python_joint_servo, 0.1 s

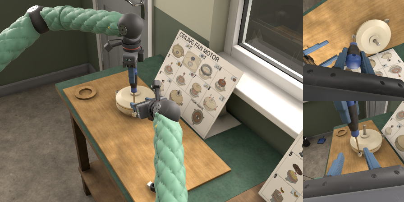R joints 78 48 -69 111 -58 46 -39, 735 -26 163, 2 91 -41, 100 -3 0, 52. L joints 106 33 -86 99 -75 100 -150, 751 58 225, 0 0 -100, 62 78 0, 32. Torso joints 456. Base. Camera 259 -941 936, 40 70 -60, 87 -50 0
right.servo_j([1.357, 0.837, -1.203, 1.934, -1.016, 0.809, -0.676])
right.gripper.move(0.052)
left.servo_j([1.850, 0.567, -1.494, 1.732, -1.309, 1.746, -2.619])
left.gripper.move(0.032)
torso.move(0.456)
base.move(0.000, 0.000, 0.000)

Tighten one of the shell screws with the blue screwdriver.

left.servo_j([1.833, 0.562, -1.476, 1.727, -1.317, 1.765, -2.815])
left.gripper.move(0.023)
